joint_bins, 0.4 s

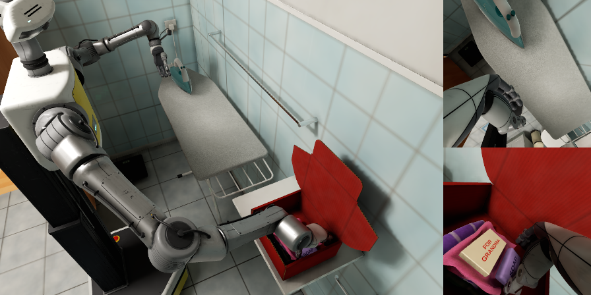R joints 34 63 -51 70 70 -31 4, 690 -557 57, 0 -4 -100, 99 15 0, 89, tips 10 -1 135, 24 104 136, 7 104 135, -11 106 132. L joints 8 70 5 100 102 -98 107, 503 484 261, 0 -93 -38, 1 -38 93, 22, tips 15 -31 134, 25 -69 136, 7 -70 135, -11 -70 131. Torso joints 897. Base. Camera 283 -881 999, 24 67 -70, 92 -39 -6

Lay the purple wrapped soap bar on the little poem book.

128 121 127 118 131 132 120 169 128 136 128 128 124 128 128 126 128 128 128 128 128 128 128 128 128 128 128 54 128 128 128 128 128 128 128 128 128 128 128 128 128 128 128 128
